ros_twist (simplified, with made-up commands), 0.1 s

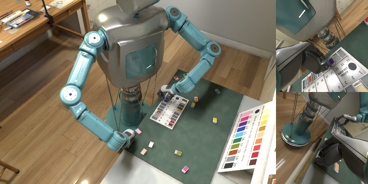R 448 -278 26, 0 0 -100, -44 90 0, 27, tips 15 27 124, 21 68 125, 5 69 125. L 318 67 47, 0 0 -100, 89 45 0, 19, tips 16 -32 123, 21 -65 124, 4 -68 124. Base. Camera 964 -546 1102, -56 35 -75, 53 85 1

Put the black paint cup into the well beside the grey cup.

right_twist: {linear: {x: 0.000, y: 0.000, z: 0.020}, angular: {x: 0.00, y: 0.00, z: 0.00}}
right_gripper: {position: 0.012}
right_thumb: {thumb_x: 0.002, thumb_y: -0.029, thumb_z: 0.009}
right_index: {index_x: 0.001, index_y: 0.021, index_z: 0.010}
right_middle: {middle_x: 0.000, middle_y: 0.010, middle_z: 0.000}
left_twist: {linear: {x: -0.001, y: 0.000, z: -0.008}, angular: {x: 0.00, y: 0.00, z: 0.00}}
left_gripper: {position: 0.019}
left_thumb: {thumb_x: -0.006, thumb_y: -0.017, thumb_z: 0.001}
left_index: {index_x: 0.000, index_y: 0.000, index_z: 0.000}
left_middle: {middle_x: 0.000, middle_y: 0.000, middle_z: 0.000}
cmd_vel: {linear: {x: 0.000, y: 0.000}, angular: {z: 0.00}}
